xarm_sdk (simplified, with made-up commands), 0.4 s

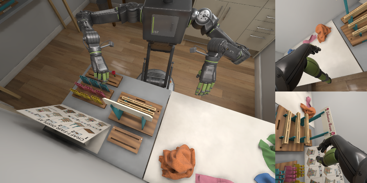R 531 -287 273, 40 -16 -90, 66 73 17, 19, tips 15 30 125, 23 64 126, 6 64 125, -10 40 66, -21 39 60. L 435 249 235, 0 0 -100, -100 0 0, 96, tips 15 12 123, 21 -106 124, 4 -106 125, -13 -107 122, -28 -104 102. Base. Camera 870 13 876, -45 -13 -88, -21 98 -3
right.set_servo_cartesian([531.2, -287.4, 272.6, 169.4, 23.5, 133.9])
right.set_gripper_position(166)
right.move_thumb(14.9, 29.9, 124.6)
right.move_index(23.3, 63.7, 125.5)
right.move_middle(5.9, 63.6, 125.4)
right.move_ring(-10.0, 40.2, 66.2)
right.move_little(-21.0, 38.8, 59.6)
left.set_servo_cartesian([434.6, 249.4, 235.4, 179.9, 0.0, -90.0])
left.set_gripper_position(850)
left.move_thumb(15.0, 12.0, 123.1)
left.move_index(21.1, -105.6, 124.2)
left.move_middle(4.0, -106.2, 125.3)
left.move_ring(-12.6, -106.9, 121.5)
left.move_little(-28.2, -104.4, 102.2)
base.move(0.0, 0.0, 0.0)

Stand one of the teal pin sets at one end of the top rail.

right.set_servo_cartesian([499.8, -325.6, 216.0, 172.9, 31.9, 150.1])
right.move_thumb(14.9, 30.0, 124.6)
right.move_index(23.3, 64.2, 125.6)
right.move_middle(5.9, 64.0, 125.6)
right.move_ring(-10.1, 40.2, 65.7)
right.move_little(-20.7, 38.7, 59.6)
left.set_servo_cartesian([434.7, 249.4, 235.4, 179.9, -0.1, -90.0])
base.move(0.2, 0.2, 0.0)
